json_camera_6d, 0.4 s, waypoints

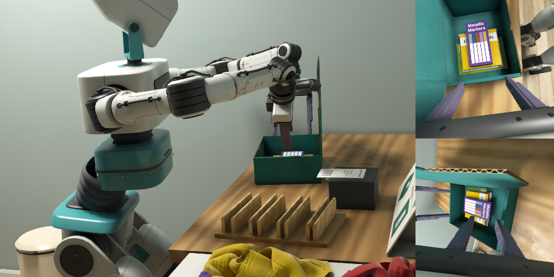R 223 -7 1789, 16 62 77, -13 79 -60, 51. L 269 -22 2045, 1 99 -13, -98 4 20, 100. Base. Camera 552, -8 -97 -23
{"right": {"position": [0.223, -0.007, 1.789], "rotation": [0.978, 0.001, -0.211, -0.131, 0.786, -0.605], "gripper": 0.051}, "left": {"position": [0.269, -0.022, 2.045], "rotation": [-0.202, -0.122, -0.972, -0.979, 0.038, 0.198], "gripper": 0.100}, "base": [0.000, 0.000, 0.000]}

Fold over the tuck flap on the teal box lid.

{"right": {"position": [0.216, -0.054, 1.741], "rotation": [0.879, 0.401, -0.258, -0.474, 0.795, -0.378], "gripper": 0.051}, "left": {"position": [0.269, -0.013, 2.047], "rotation": [-0.200, -0.108, -0.974, -0.980, 0.038, 0.197], "gripper": 0.100}, "base": [0.000, 0.000, 0.000]}
